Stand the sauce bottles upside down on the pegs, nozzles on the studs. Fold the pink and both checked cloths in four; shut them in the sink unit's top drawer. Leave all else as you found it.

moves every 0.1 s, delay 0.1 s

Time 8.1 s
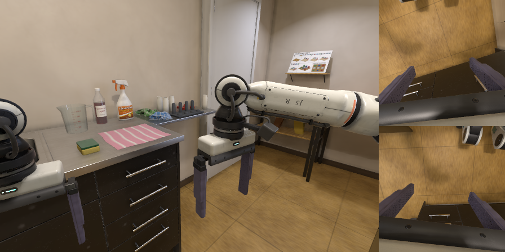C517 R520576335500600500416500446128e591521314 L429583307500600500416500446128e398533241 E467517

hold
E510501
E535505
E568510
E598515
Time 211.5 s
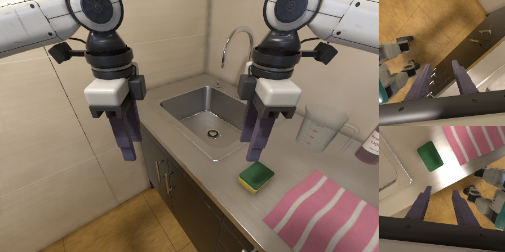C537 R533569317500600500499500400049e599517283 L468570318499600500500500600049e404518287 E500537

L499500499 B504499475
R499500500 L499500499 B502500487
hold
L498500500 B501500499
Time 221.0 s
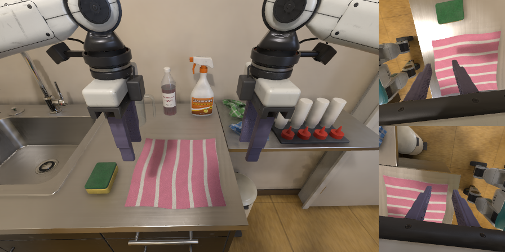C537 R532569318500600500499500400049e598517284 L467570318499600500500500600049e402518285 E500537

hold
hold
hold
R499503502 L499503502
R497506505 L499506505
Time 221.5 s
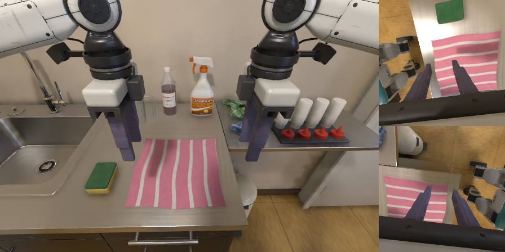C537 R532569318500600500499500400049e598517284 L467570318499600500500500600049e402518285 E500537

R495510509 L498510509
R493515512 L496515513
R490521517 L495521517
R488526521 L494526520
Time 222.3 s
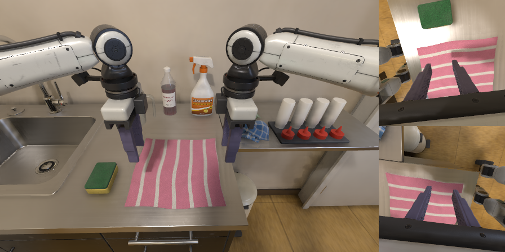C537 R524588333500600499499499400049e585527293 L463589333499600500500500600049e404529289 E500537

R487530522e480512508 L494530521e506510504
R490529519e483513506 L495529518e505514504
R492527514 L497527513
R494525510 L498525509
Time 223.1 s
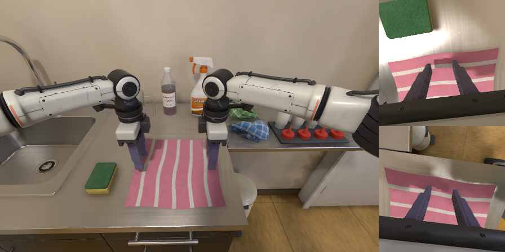C537 R517611344500600500500500400049e575538296 L460611344500600499500501600049e407539291 E500537

R500507501 L500508500
R500505500 L500504500
L500502500
R500501500
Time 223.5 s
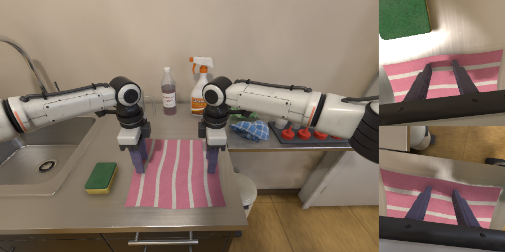C537 R517614344500600500500500400049e575540296 L460614344500600500500500600049e407540291 E500537

hold
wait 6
R500501501
R500502501 L500501500
R500504500 L500502500
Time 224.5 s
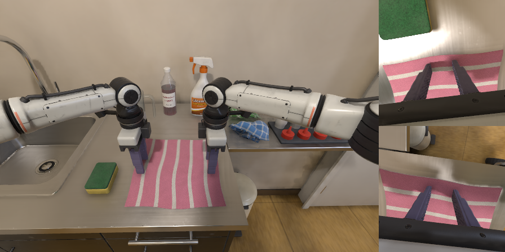C537 R517615344500600500500500400049e574540296 L460614344500600500500500600049e407541291 E500537

R500504500
R500504500 L500502500
R500505500500500500497
R500505500500500500496 L500502500
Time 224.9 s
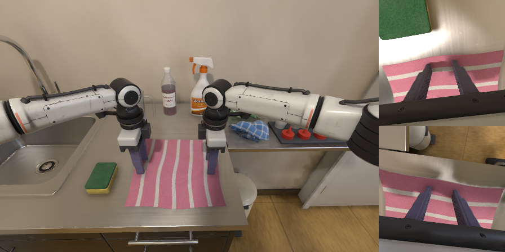C537 R517616345500600500500500400049e574540297 L460615344500600500500500600049e407541291 E500537

R500505500500500500509 L500503500
R500505500500500500504 L500503500500500500493
R500505500500500500507
R500504500 L500503501
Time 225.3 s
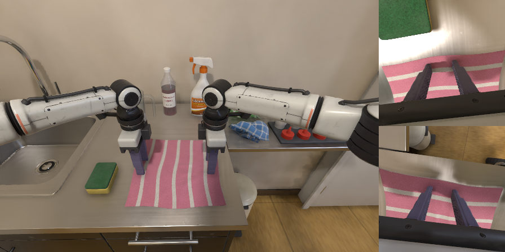C537 R517616345500600500500500400045e574541297 L460616344500600500500500600049e407541291 E500537

L500503501500500500504
hold
R500505500
hold
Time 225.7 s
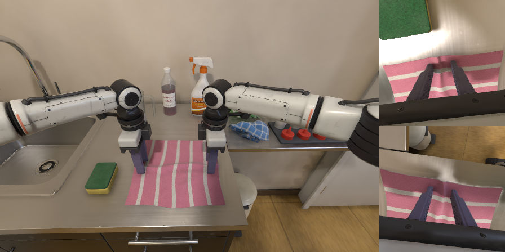C537 R517616345500600500500500400042e574541297 L460616344500600500500500600042e407541292 E500537

L500502500
hold
R500504500
hold
L500503500500500500497
hold
L500502500499500500490
R500505500 L500502500499500500490
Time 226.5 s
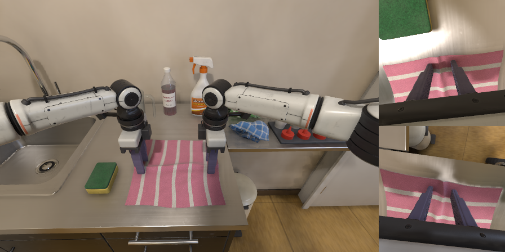C537 R517616345500600500500500400042e574541297 L460616344500600500500500600043e407541292 E500537

L500503500500500500497
L500503500500500500510
R500504500
hold
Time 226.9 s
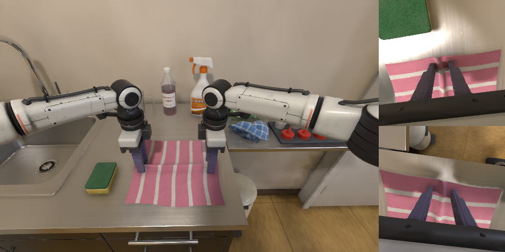C537 R517616345500600500500500400042e574541297 L460616344500600500500500600043e407541292 E500537

hold
R500505500
hold
hold
hold
R500504500
hold
hold
R500505500
hold
hold
L500504500
R500504500
hold
R500505500 L500503500
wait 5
R500504500
hold
R500505500 L500504500
hold
L500503500
hold
hold
R500504500
hold
hold
R500505500
R500505500500500500494 L500504500500500500494
hold
hold
L499503501
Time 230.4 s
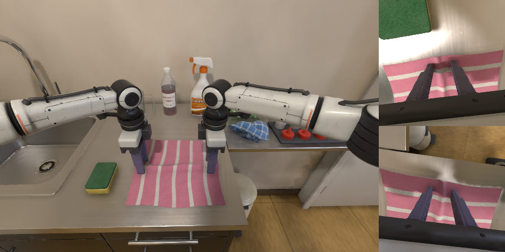C537 R517616345500600500500500400042e574541297 L460616344500600500500500600037e407541292 E500537

hold
hold
L500504500
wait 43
R500504500500500500494 L499504501500500500494
hold
R500505500
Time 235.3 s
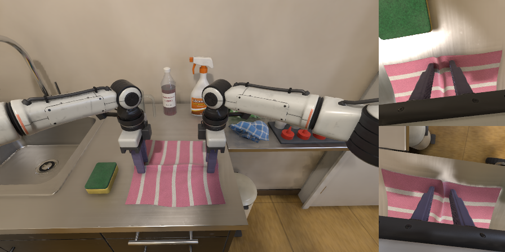C537 R517616345500600500500500400036e574541297 L460616344500600500500500600037e407541292 E500537

hold
R501505500500500500497 L500504500500500500497
hold
R501505501500500500496 L499504501500500500497
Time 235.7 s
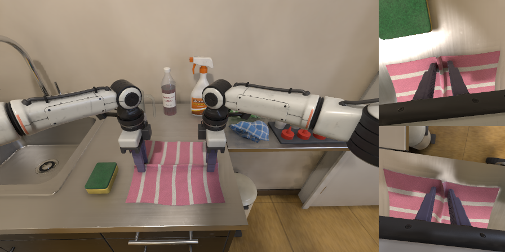C537 R517616344500600500500500400028e574541297 L460616344500600500500500600028e407541292 E500537

hold
L499504501499500500497
hold
R501505500500500500494 L500504500500500500496
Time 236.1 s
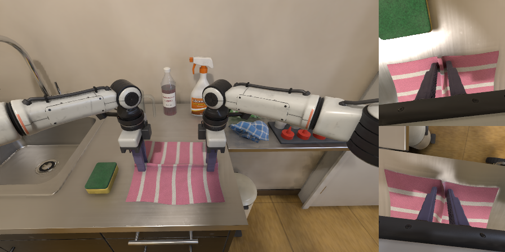C537 R517616345500600500500500400024e574541297 L460616344500600500500500600022e408542292 E500537

hold
hold
L500503500
R501505501499500500494 L500503500500500500494
hold
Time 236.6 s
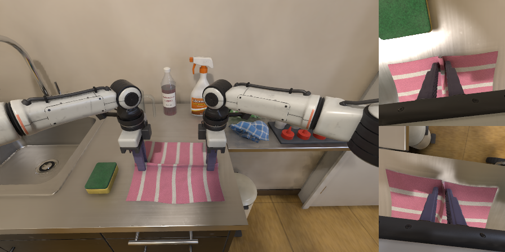C537 R517616344500600500500500400012e574541297 L460616344500600500500500600012e407541291 E500537

hold
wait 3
R501505500500500499496 L499503501499500500496
hold
hold
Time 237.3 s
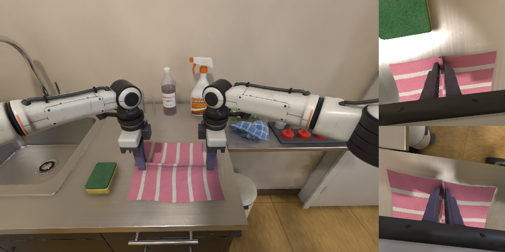C537 R517616345500600500500500400012e574541297 L460616344500600500500500600012e407542292 E500537

hold
hold
hold
R501505500500500500495
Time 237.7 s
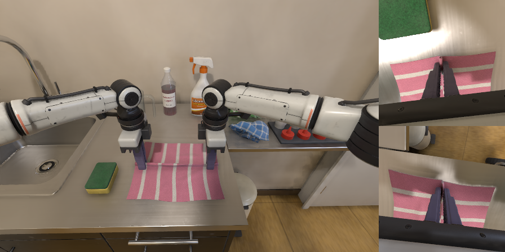C537 R517616345500600500500500400007e574541297 L460616344500600500500500600008e407542292 E500537

hold
L500504500
hold
hold
R501506501 L500503500
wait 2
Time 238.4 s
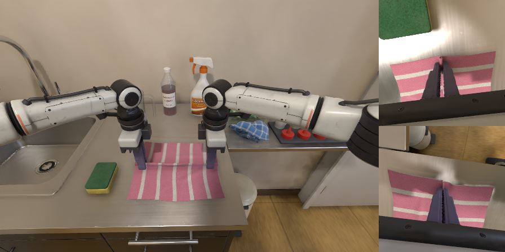C537 R517616345500600500500500400002e574541297 L460616344500600500500500600008e407542292 E500537

hold
R501505500 L500504500
hold
hold
L500503500
hold
hold
R501506500
hold
hold
R501505500 L500504500
hold
hold
L500503500
R501506500
hold
hold
R501505500
L500504500
hold
hold
L500503500
R501506500
hold
hold
R501505500
L500504500
hold
hold
R501506500 L500503500
hold
hold
R501505500
hold
L500504500
hold
L500503500
R501506500
hold
hold
R501505500
L500504500
hold
hold
R501506500 L500503500
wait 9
L500501501
hold
hold
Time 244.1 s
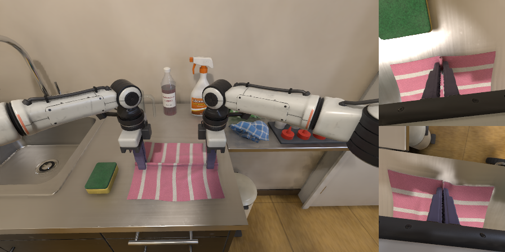C537 R517616345500600500500500400002e574541297 L460616344500600500500500600008e408542292 E500537

hold
L500501501500500500505
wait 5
L500501500500500500494
L500501500500500500494
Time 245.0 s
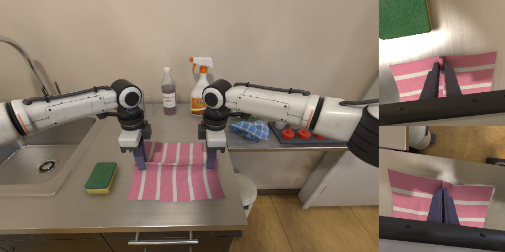C537 R517616344500600500500500400002e574541297 L460616344500600500500500600013e408542292 E500537

L500501501500500500494
hold
hold
hold
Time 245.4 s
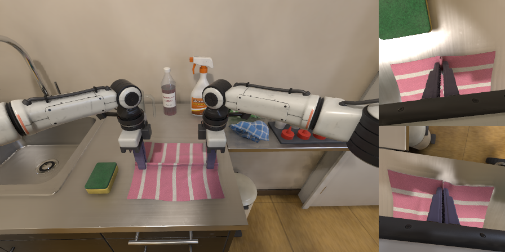C537 R517616345500600500500500400002e574541297 L460616345500600500500500600007e408542292 E500537

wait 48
L500502501
hold
hold
R501504500
R500502500 L500501500
R500498501 L500497500
R501494500 L499492500
R500489500 L499488500
R500485500 L500486500
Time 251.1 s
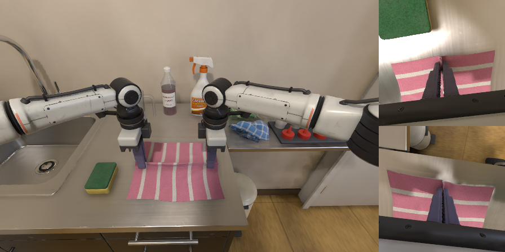C537 R517613344500600500500500400002e575540296 L460612344500600500500500600007e407540291 E500537

R500485500 L500485501
R500486500499501500500 L500485501
R500488500 L500488500
R500490500 L500491500
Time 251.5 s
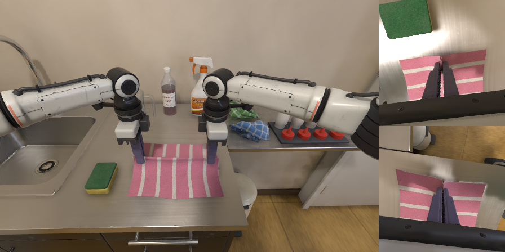C537 R517607344500600500499500400002e575537296 L460607344500600500500500600007e407538291 E500537

R500493500 L500493500
R500495500 L500495500
hold
hold
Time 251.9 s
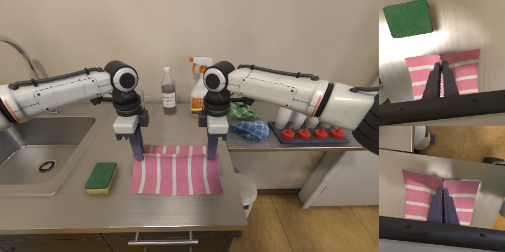C537 R517604344500600500499500400002e575536296 L460604344500600500500500600007e407537291 E500537

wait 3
L500500499
hold
L500499500
hold
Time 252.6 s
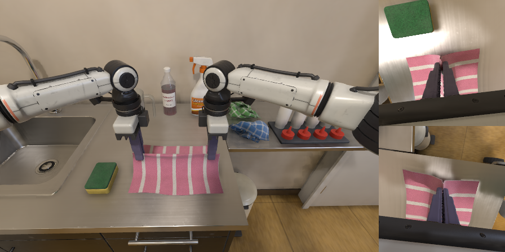C537 R517604344500600499499499400002e575536296 L460604344500600500500500600007e407537291 E500537

hold
hold
R500497501 L500498501
R500494502 L500494501500501500500
R500489502 L500489502
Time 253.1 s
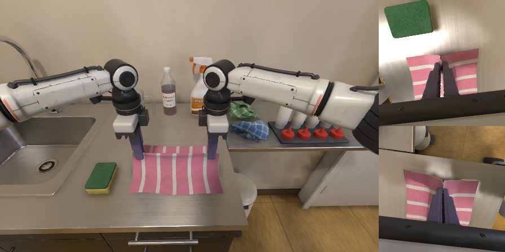C537 R517603345500600499500499400002e574535296 L460602345500600500501500600007e407536291 E500537

R500484503 L500485503
R500480504 L500481503
R500478504 L500478504
R500477504e496485499 L500477505e506486501
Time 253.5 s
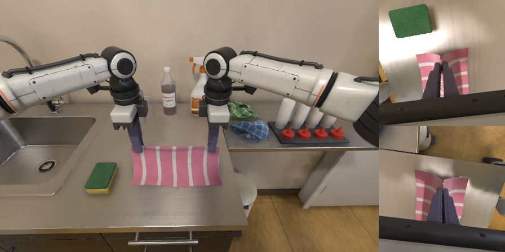C537 R517595346500600499499499400002e573532296 L460595346500600500501500600007e409533291 E500537

R501477504501499499500 L501477505
R500478504 L500477504
R499479504500500500500 L500479504
R500482503 L500483503
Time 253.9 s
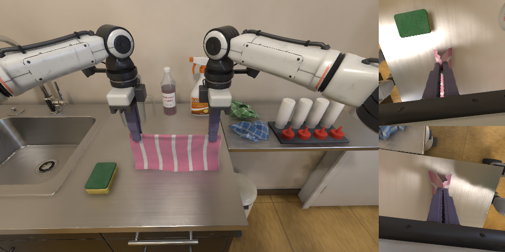C537 R517585348500600500500500400002e570526296 L460585348500600500501500600007e411528292 E500537

R501487502 L500488502
R500492502 L500493501
R499496501
R500500499 L500500500
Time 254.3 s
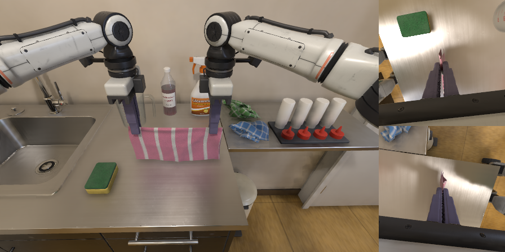C537 R517581348500600500500500400002e569524296 L460581349500600500501500600007e412526292 E500537

R500502498 L500502497
R500505495 L500505494
R500508491 L500508491
R501510488 L500511488
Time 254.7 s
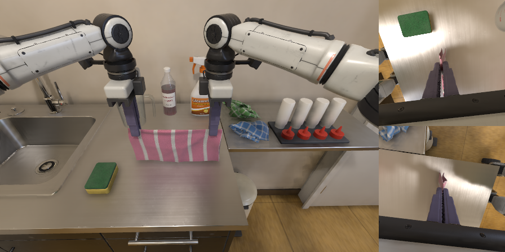C537 R517583346501600500500500400002e572525296 L460583346500600500501500600007e410527291 E500537

R501511486 L500512486
R500513485 L499513486
R500514485 L500513485
R500514486 L500514485e491502496
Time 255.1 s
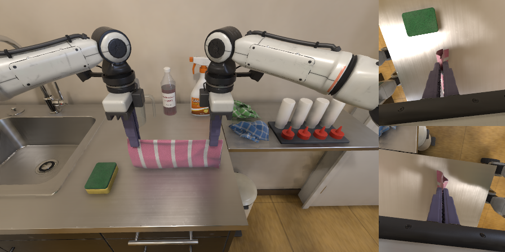C537 R517588340500600500500500400002e577528295 L460589340500600500501500600007e405530290 E500537

R500514486e510503498 L500514486e492503496
R500515485 L500514486e491506496
R500515485 L499515485
R500515486 L499515485
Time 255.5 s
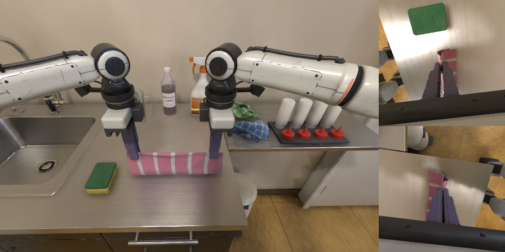C537 R517595333500600500500500400002e581530294 L460595333500600500501500600007e401532288 E500537

R500515486 L500515485499500500500
R501515485 L500515485
R501514485 L500514486
R500513486 L500513486
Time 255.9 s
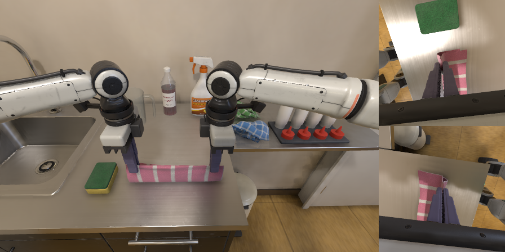C537 R517601327500600500500500400002e584533294 L460602327500600500501500600007e397535286 E500537

R500513486 L500513486
R500513486 L500513485
R500513486 L500513485
R500513485 L500512486
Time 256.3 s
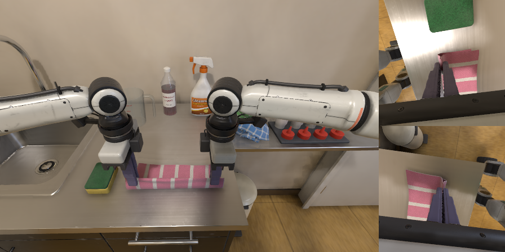C537 R517607321500600500500500400002e587536293 L460607320500600500501500600007e395538284 E500537

R500512485 L500512486
R500511487e503502499 L499511487
R500509489 L499509489
R500507492 L500507492
